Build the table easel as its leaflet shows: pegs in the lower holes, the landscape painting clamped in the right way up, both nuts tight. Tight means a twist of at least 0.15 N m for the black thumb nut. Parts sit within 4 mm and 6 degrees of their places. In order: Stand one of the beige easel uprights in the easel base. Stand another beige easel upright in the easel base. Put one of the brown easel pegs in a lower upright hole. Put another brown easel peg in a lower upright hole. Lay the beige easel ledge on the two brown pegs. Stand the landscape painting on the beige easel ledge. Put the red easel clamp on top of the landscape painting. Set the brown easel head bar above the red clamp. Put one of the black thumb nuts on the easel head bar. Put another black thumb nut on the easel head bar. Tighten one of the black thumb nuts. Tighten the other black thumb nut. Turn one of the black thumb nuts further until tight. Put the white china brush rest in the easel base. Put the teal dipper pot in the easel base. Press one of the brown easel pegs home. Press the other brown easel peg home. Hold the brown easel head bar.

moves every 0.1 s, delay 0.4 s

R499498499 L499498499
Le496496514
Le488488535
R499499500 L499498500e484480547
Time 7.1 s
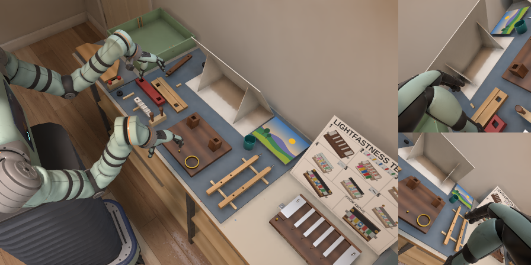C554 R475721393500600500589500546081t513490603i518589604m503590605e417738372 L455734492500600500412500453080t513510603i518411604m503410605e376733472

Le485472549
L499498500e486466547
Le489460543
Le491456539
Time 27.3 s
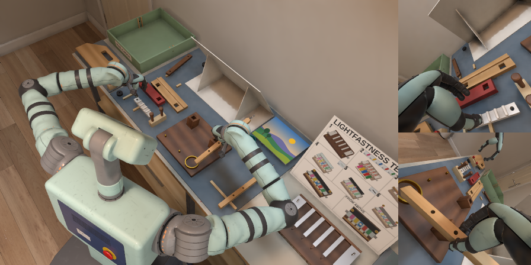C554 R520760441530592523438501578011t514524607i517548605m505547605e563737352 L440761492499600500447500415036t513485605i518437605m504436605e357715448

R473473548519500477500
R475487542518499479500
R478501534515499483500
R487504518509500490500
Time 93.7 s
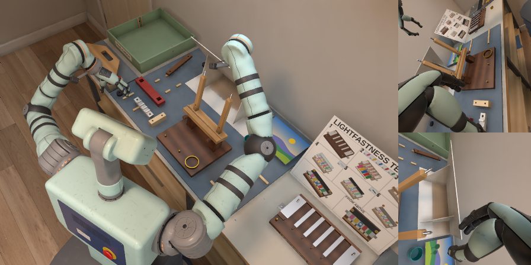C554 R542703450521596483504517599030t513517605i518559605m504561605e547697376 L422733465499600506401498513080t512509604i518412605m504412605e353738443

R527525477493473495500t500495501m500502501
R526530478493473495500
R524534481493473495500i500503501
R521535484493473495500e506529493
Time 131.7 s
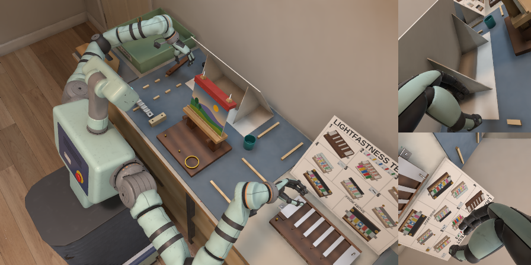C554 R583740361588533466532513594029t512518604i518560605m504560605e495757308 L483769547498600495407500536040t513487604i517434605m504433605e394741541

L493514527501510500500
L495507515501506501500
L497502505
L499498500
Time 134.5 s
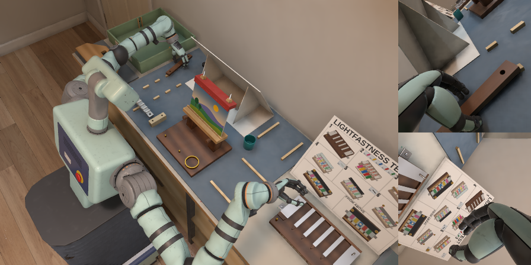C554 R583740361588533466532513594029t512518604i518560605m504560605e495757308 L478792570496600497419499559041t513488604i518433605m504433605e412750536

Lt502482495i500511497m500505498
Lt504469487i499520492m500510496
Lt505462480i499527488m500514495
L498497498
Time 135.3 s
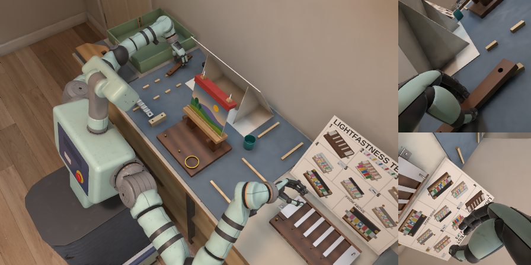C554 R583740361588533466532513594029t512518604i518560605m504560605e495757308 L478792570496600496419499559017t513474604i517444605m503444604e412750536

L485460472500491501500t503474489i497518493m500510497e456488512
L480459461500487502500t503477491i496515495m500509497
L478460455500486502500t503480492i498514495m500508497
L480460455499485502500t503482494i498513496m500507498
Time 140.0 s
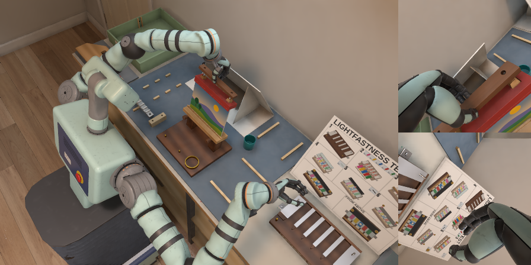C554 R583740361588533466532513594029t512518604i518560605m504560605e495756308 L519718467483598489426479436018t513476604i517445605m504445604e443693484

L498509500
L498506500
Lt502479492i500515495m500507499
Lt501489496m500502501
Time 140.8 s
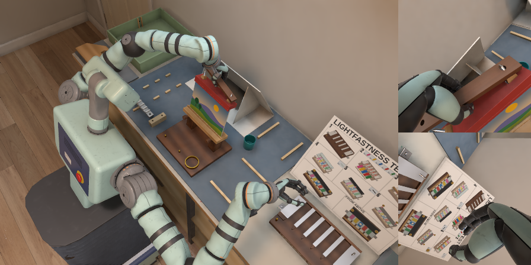C554 R583740361588533466532513594029t512518604i518560605m504560605e495756308 L519723467482598488426479436000t513465601i518451603m504453602e442694487

L498498500499499500500t501502501i500501500
L497498500499498500500t500503501i500499500m500497501
L497498500499497501500t500500501i500501500m500500501
L497499499498497501500t500500501i500501500
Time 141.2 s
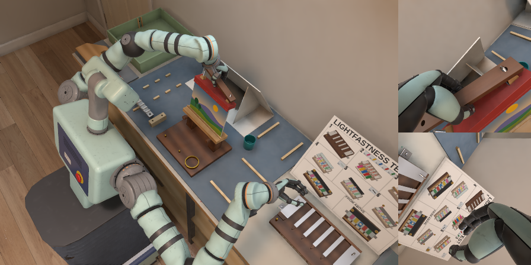C554 R583740361588533466532513594029t512518604i518560605m504560605e495756308 L519723467482598488426479436006t512469603i517450605m504450604e442694487

L497500499498497501500i500501500
L496499500498497501500t500499500i500501500
L496499500498497501500i500502500m500501500
L496499500498497501500
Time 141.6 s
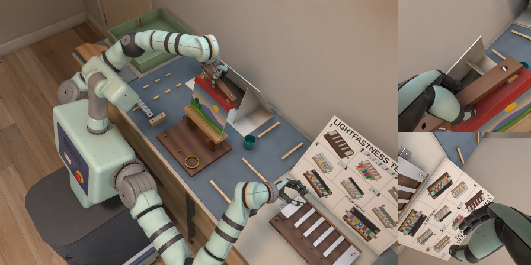C554 R583740361588533466532513594029t512518604i518560605m504560605e495756308 L518723466481597485429476433009t513471605i517450605m504449605e442694486

L497499499498497501500
L497499499498498501500i500501500
hold
hold
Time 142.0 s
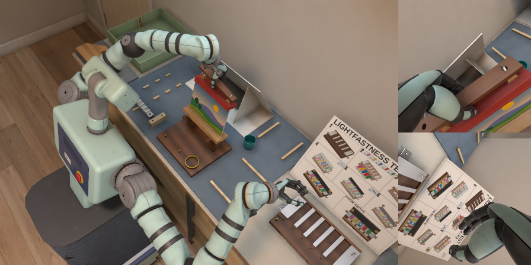C554 R583740361588533466532513594029t512518604i518560605m504560605e495756308 L517724466480596481433473431008t513471605i518450605m504450605e442694486

L498499501t500499500
L498499502500502500500
L499499502499503500500
L499499502499503499500
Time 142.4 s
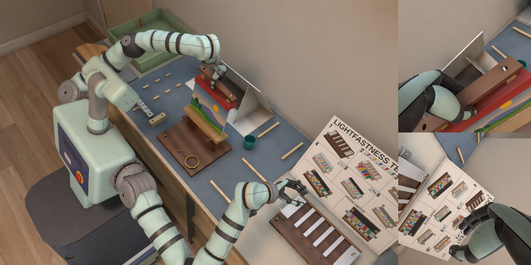C554 R583740361588533466532513594029t512518604i518560605m504560605e495756308 L517724466480596479434471430009t513471605i518449606m504450605e442694486

L499499502499503499500
L499499502
L498498501500501500500
L498498500
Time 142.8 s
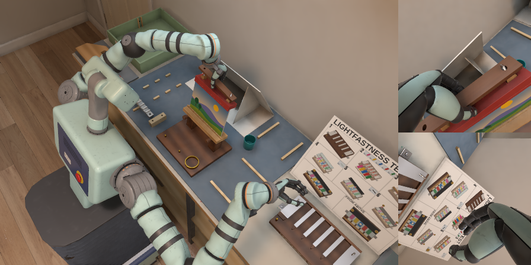C554 R583740361588533466532513594029t512518604i518560605m504560605e495756308 L517724467480596479431471433009t513472605i518450606m504450605e442694487

hold
hold
L498499501499500500500
hold
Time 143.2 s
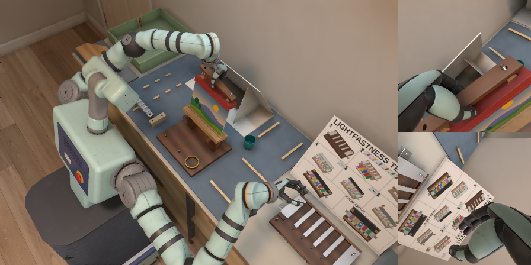C554 R583740361588533466532513594029t512518604i518560605m504560605e495756308 L518724467479596479430471435009t513472605i518450606m504450605e443695488

L498499501498501501500
hold
L498499500498500501500
L498500500497499501500
L498500500497499500500
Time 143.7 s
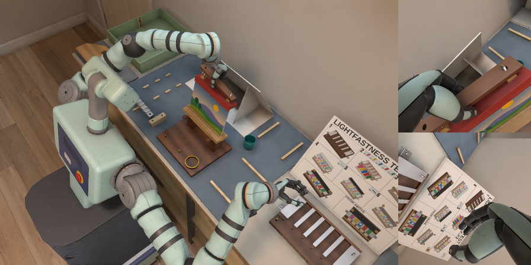C554 R583740361588533466532513594029t512518604i518560605m504560605e495756308 L518724467478595478430469436009t513472605i518450606m504450605e443695488

L498500500498499500500
L498501500498499500500
L498500500498500500500
hold
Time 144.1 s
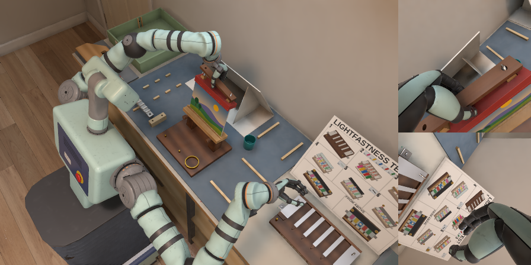C554 R583740361588533466532513594029t512518604i518560605m504560605e495756308 L518724467477594475431466436009t513472605i518450606m504450605e443696488

hold
L498499500
L498499501t500499500i500501500
Lt500501500i500499500m500499500
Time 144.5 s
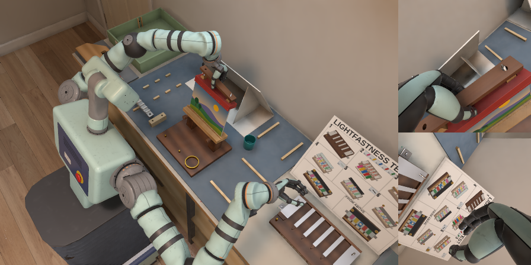C554 R583740361588533466532513594029t512518604i518560605m504560605e495756308 L518725467477593472431464437009t512472605i518450606m504450605e443696489

L499498501t500502500i500498500m500498500
Lt500502500i500498500m500497500
Lt500503500i500497500m500497500
L498499500t500506500i500495500m500494500
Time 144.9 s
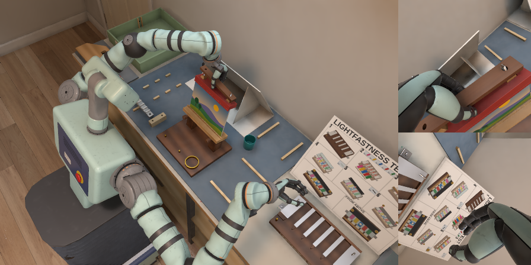C554 R583740361588533466532513594029t512518604i518560605m504560605e495756308 L518725467477593472431464437010t512472605i518449606m504450605e443696489

L499499501t500510499i500490499m500490500
Lt500513499i500488499m500487500
hold
Lt500505500i500495500m500495500
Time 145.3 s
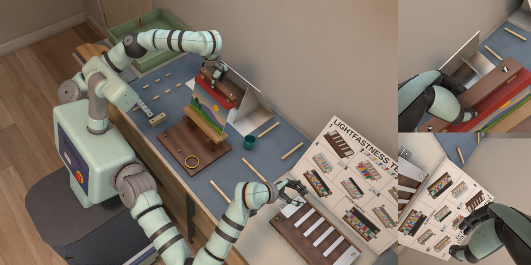C554 R583740361588533466532513594029t512518604i518560605m504560605e495756308 L518725467477593472431464437020t512477605i518444606m504445605e443697489

hold
L498498500t501501500i500498500m500499500
L499493502t501502500i500498500m500498500
L500487504
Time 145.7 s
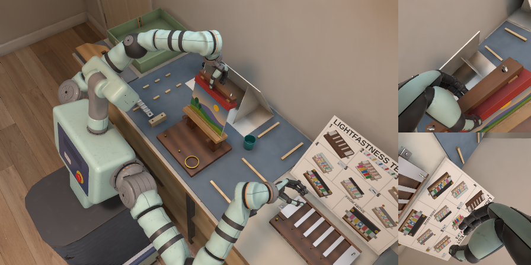C554 R583740361588533466532513594029t512518604i518560605m504560605e495756308 L518725468477593472431464437041t512488604i518434605m504433605e444697489

L502480506
L501475511t500501500e509504479
L492476525500501498500
L481481540501503497500
L474483551501504497500
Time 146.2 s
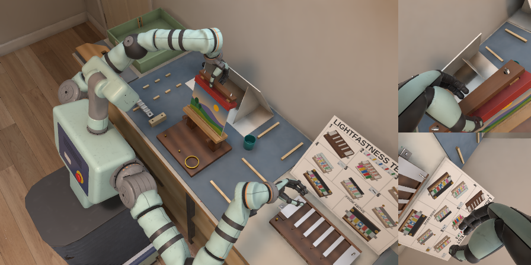C554 R583740361588533466532513594029t512518604i518560605m504560605e495756308 L519722469477593472431464437045t513489604i518432605m504432605e445696484

L471484554501504497500
L470485553502505496500
L471486552502505497500
L472490552501504497500
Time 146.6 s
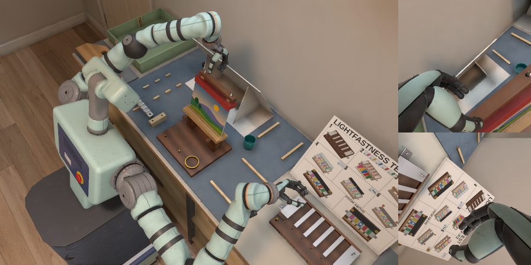C554 R583740361588533466532513594029t512518604i518560605m504560605e495756308 L514711485479594473428467439045t513490604i518432605m504432605e439695495

L473495553501504497500
L474500553501505497500
L475505552502505497500
L476512551502504496500
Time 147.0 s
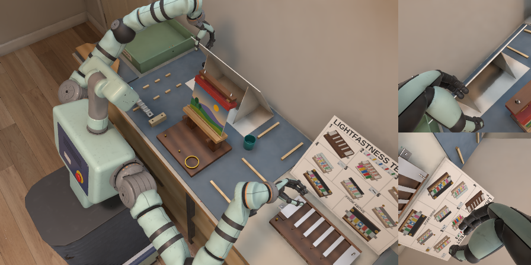C554 R583740361588533466532513594029t512518604i518560605m504560605e495756308 L502706509483596477422473444045t513490604i518432605m504432605e426695512

L477517550501504496500
L479523550501504497500
L481528548502504497500
L485532544502505496500
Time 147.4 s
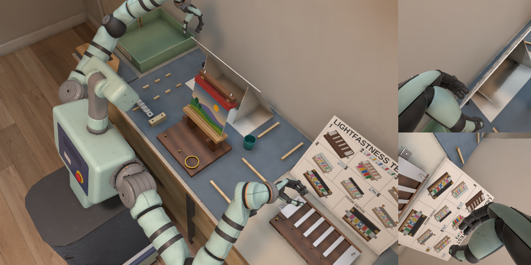C554 R583740361588533466532513594029t512518604i518560605m504560605e495756308 L491709532487597480417478449045t513490604i518432605m504432605e416702524

L491535539502505496500
L497538532501504497500
L503541526501504497500
L511543520502504496500
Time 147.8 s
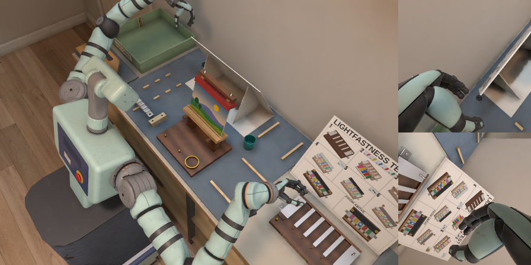C554 R583740361588533466532513594029t512518604i518560605m504560605e495756308 L484722554491598483412484455045t513490604i518432605m504432605e407713533

L517546515502504496500
L522549510502504496500
L527550505502504496500
L529551503501504496500
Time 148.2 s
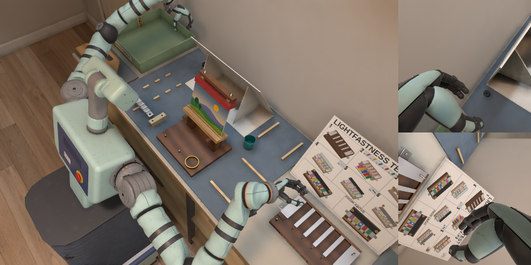C554 R583740361588533466532513594029t512518604i518560605m504560605e495756308 L486740566494599485409489460045t513490604i518432605m504432605e406724537

L530551501501504496500
L527545501502504496500
L522537500502503496500
L515526499501502497500
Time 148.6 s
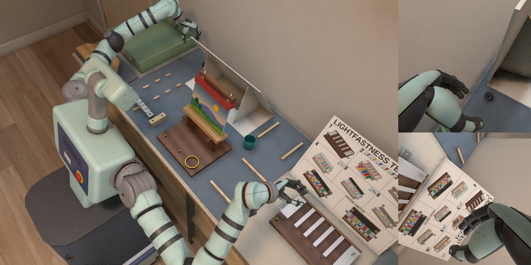C554 R583740361588533466532513594029t512518604i518560605m504560605e495756308 L498763570499599487406494466045t513490604i518432605m504432605e413736535

L508514499
L503505499
hold
hold
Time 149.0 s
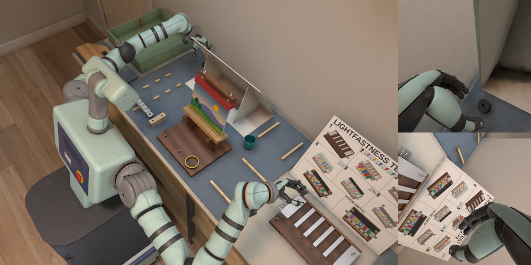C554 R583740361588533466532513594029t512518604i518560605m504560605e495756308 L508781571503599489404499471045t513490604i518432605m504432605e424744530

hold
hold
hold
L498498498
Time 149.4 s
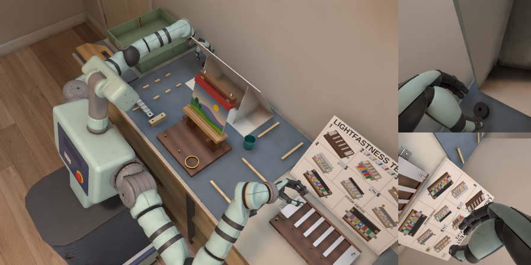C554 R583740361588533466532513594029t512518604i518560605m504560605e495756308 L510782571503599489404500471045t513490604i518432605m504432605e425745529

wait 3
L498505499501501500500
L498512499
L498517499
L498519499
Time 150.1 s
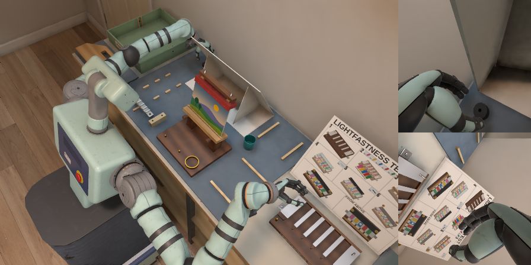C554 R583740361588533466532513594029t512518604i518560605m504560605e495756308 L510782570503599489404500471045t513490604i518432605m504432605e425745529

L498515499
L498510499
L497504499
hold
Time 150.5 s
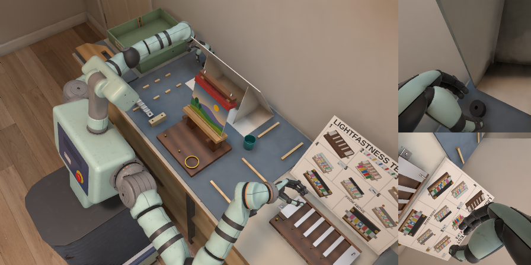C554 R583740361588533466532513594029t512518604i518560605m504560605e495756308 L510789571503599490404500472045t513490604i518432605m504432605e426748528

hold
L498498499
hold
Lt500497500i500503500m500503500
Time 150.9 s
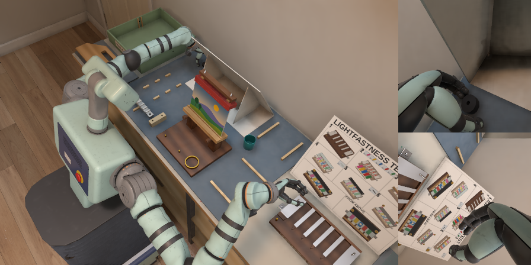C554 R583740361588533466532513594029t512518604i518560605m504560605e495756308 L510793571503599490404500472045t513490604i518432605m504432605e426750528

L498499499t500491500i500509500m500508500
Lt500488500i500512500m500512500
Lt500495500i500505500m500505500
Lt501490498i500506499m500503499
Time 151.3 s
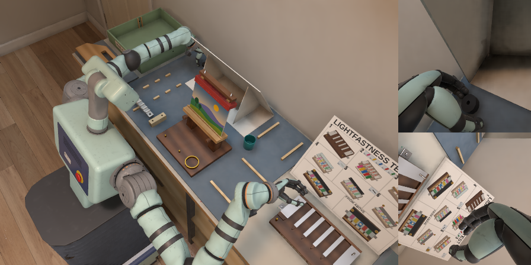C554 R583740361588533466532513594029t512518604i518560605m504560605e495756308 L510793571503599490404500472045t513490604i518432605m504432605e426750528

Lt502476492i499515495m500507497
Lt502473491i499517495m500509497
Lt501482494i499514496m500506498
L497497499t502479493i500516495m500507498
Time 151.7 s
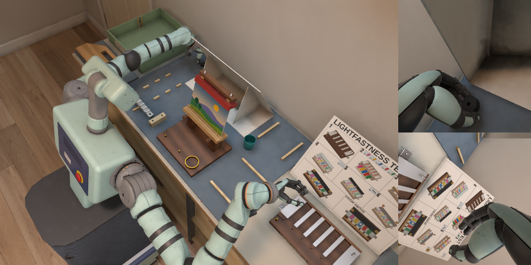C554 R583740361588533466532513594029t512518604i518560605m504560605e495756308 L510793571503599490404500472026t513480604i518441605m504441605e426750528

L497491499t503476490i500518494m500508497
L496483498t503477492i499517495m500508498e497492504
L490473495m501509498e483490512
L480467491
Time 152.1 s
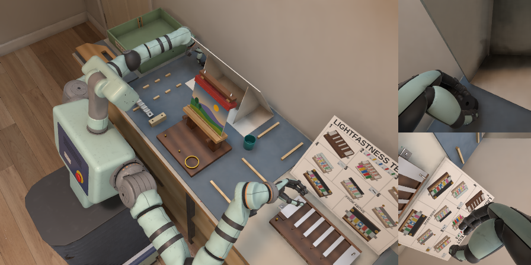C554 R583740361588533466532513594029t512518604i518560605m504560605e495756308 L510792571503599490404500472021t513477604i518443605m503443604e426750528

L466464486i500517494
L454465480499499500500t502477492
L449466477499498501500t501479493i500516495m500508497
L450466477t501481494i499514496m500507497
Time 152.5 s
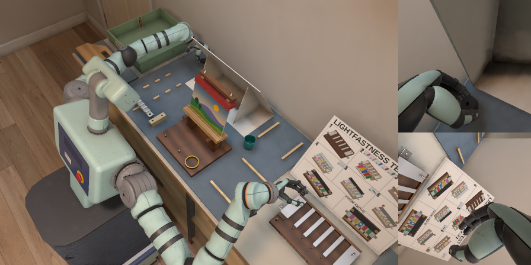C554 R583740361588533466532513594029t512518604i518560605m504560605e495757308 L504781568503600491404500472021t513477604i517443605m504443605e417746534

L452465477498499501500t501482495i498512497m500506498
L454465477t502483495i498511497
L461462475498499502500t502484495i499510497m500505498
L471459474498498502500t502485496i499510497
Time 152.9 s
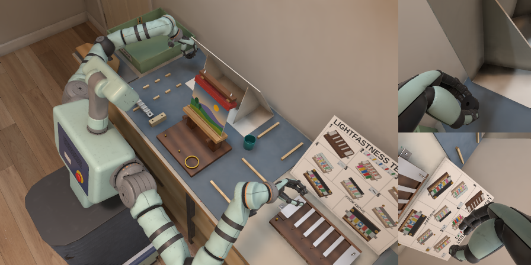C554 R583740361588532466532513594029t512518604i518560605m504560605e495757308 L486768559503600491405500470021t512477604i519444605m504443605e391740541

L483456472498497502500t502486496i499509497
L493453470498497503500
L504451468498497503500t502485496i500510497
L513452465498496502500t502483495i500512497
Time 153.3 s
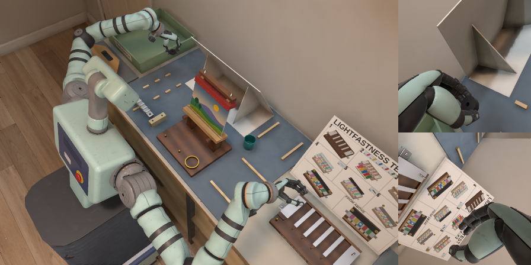C554 R583740361588532466532513594029t512518604i518560605m504560605e495757308 L469753549502599490406499467021t513478604i518444605m504443605e375729540

L518457462498495503500t501481494i500513496m500506498
L522463460499494503500
L527471457499494503500
L530479455498494503500t502482494i499512496
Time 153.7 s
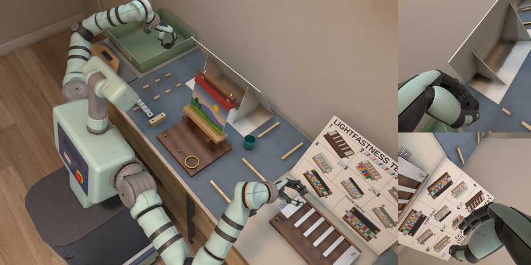C554 R583740361588532466532513594029t512518604i518560605m504560605e495757308 L471730532499599487408494461021t513478604i518444605m504444605e383720539

L533485453498493503500
L535488451498493503500
L536489451498493502500
L535490452498493502500
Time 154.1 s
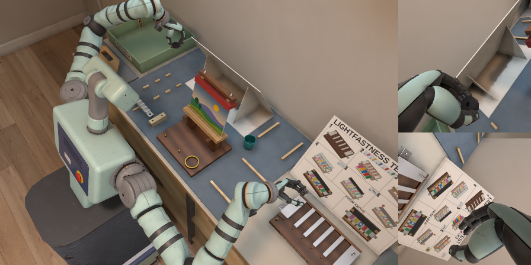C554 R583740361588533466532513594029t512518604i518560605m504560605e495757308 L482720516495599485412488453021t513478604i518444605m503444605e401708533

L531492457499493502500
L525493464499494502500
L517494475499496501500
L510496485
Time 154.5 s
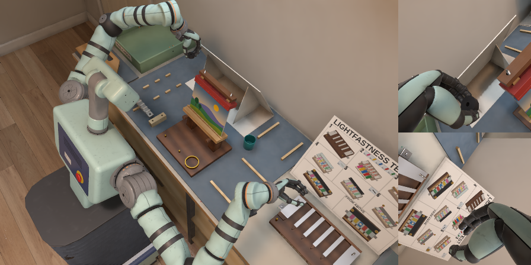C554 R583740361588533466532513594029t512518604i518560605m504560605e495757308 L498715494491598481419482444021t513478604i518444605m503444605e421698518

L503498494499499499500
Lt502487497i499508498m500504499
hold
hold
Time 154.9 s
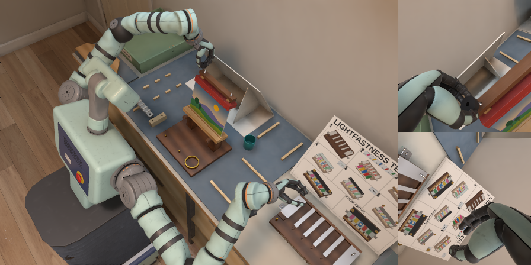C554 R583740361588533466532513594029t512518604i518560605m504560605e495756308 L507713482489597480423479439021t513478604i518444605m503444605e430694506

hold
hold
L499499501t501488497
Li499508498
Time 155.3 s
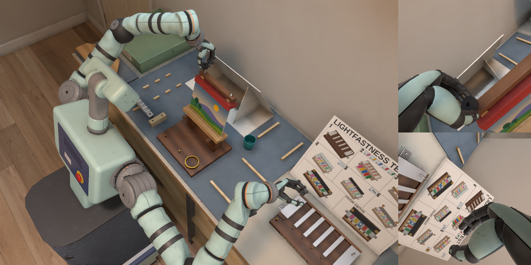C554 R583740361588533466532513594029t512518604i518560605m504560605e495756308 L508713482490597479423479439022t513478604i518443605m503444605e430694506

hold
hold
L501501502499500501500
L503503504499500502500
L502503504
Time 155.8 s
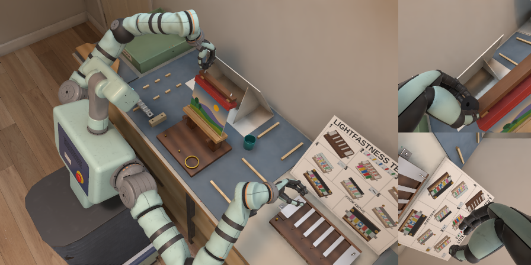C554 R583740361588533466532513594029t512518604i518560605m504560605e495757308 L508713482490597479423479439022t513478604i517443605m503444605e431694506

L499503502
L497503500
L497503499
L497504499
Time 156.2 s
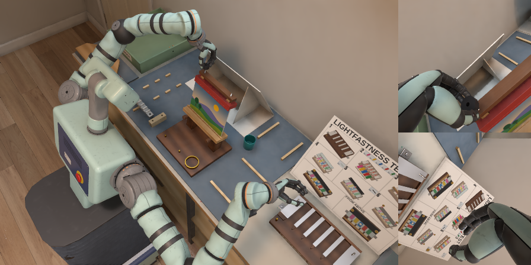C554 R583740361588533466532513594029t512518604i518560605m504560605e495757308 L509715483488597478424477439022t513478604i517443605m503444605e432695505

L497505499499502500500
L497504499497512498500
L497502499496524496500
L497500500494534495500
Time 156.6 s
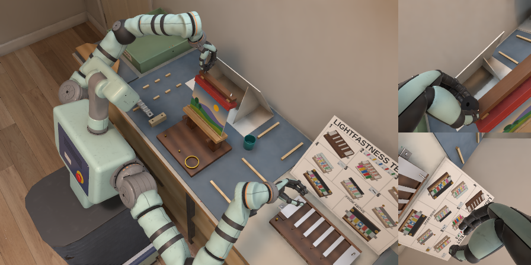C554 R583740361588533466532513594029t512518604i518560605m504560605e495756308 L509717483488597479424477439022t513478604i517443605m503444605e432696507

L498500500492540494500t499486496i500509497
L498500501492542494500t499484495i500511497m501505498
L498500501492542494500t499482495i500512497
L499500500493538494500t500481494i500513496m501506498
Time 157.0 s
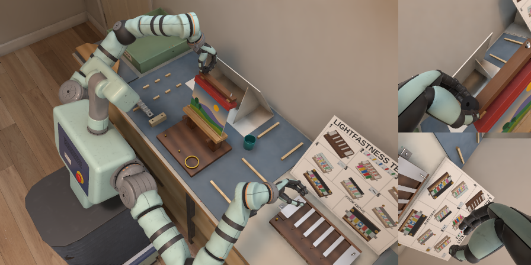C554 R583740361588533466532513594029t512518604i518560605m504560605e495756308 L508718482486596477407479469022t514478604i517443605m503444605e431703513

L498500499494531495500
L498500499496518497500
L498500500t501481494
hold
